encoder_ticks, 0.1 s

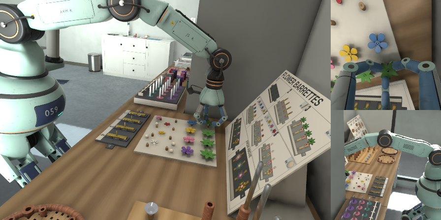R joints -11 62 50 -2 59 -30, 641 132 29, 1 0 -100, 74 67 1, 28, tips 0 -17 132, 22 11 133, -22 11 132. Torso joints 250. Base. Camera 626 -591 383, -19 89 -41, 97 25 8
1921,2751,2612,2022,2722,1707,28,0,-17,132,22,11,133,-22,11,132,250,0,0,2048

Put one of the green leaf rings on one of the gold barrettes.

1918,2696,2677,2022,2713,1705,13,0,-16,132,16,10,131,-17,10,130,250,0,0,2048
